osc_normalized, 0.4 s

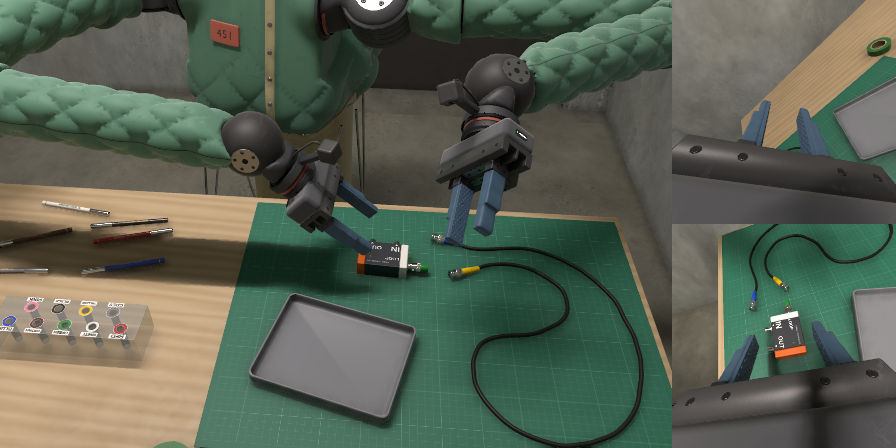R 536 342 76, -11 76 -64, 99 15 0, 70. L 666 491 232, 95 -1 -30, -24 -63 -74, 36. Camera 1206 494 725, -70 -21 -68, -28 96 0

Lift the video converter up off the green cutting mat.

[-0.009, 0.123, -0.224, -0.002, 0.004, 0.011, -0.27, 0.002, 0.001, -0.002, 0.000, 0.000, 0.000, 0.35]
